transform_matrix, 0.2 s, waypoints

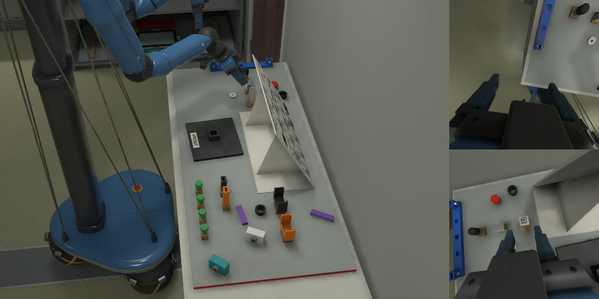R 548 58 145, 57 0 -82, -1 -100 0, 40. L 410 354 232, 0 0 -100, 0 -100 0, 94. Base. Camera 257 -1551 1348, 10 71 -70, 99 -13 0
right matrix: 0.823 -0.005 0.568 0.548 -0.003 -1.000 -0.005 0.058 0.568 0.002 -0.823 0.145; gripper: 0.040
left matrix: 1.000 -0.001 -0.001 0.410 -0.001 -1.000 0.000 0.354 -0.001 0.000 -1.000 0.232; gripper: 0.094
base: 0.000 0.000 0.000

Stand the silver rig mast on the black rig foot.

right matrix: 0.823 -0.004 0.568 0.563 -0.002 -1.000 -0.005 0.057 0.568 0.003 -0.823 0.122
left matrix: 1.000 -0.001 -0.001 0.411 -0.001 -1.000 0.000 0.354 -0.001 0.000 -1.000 0.232
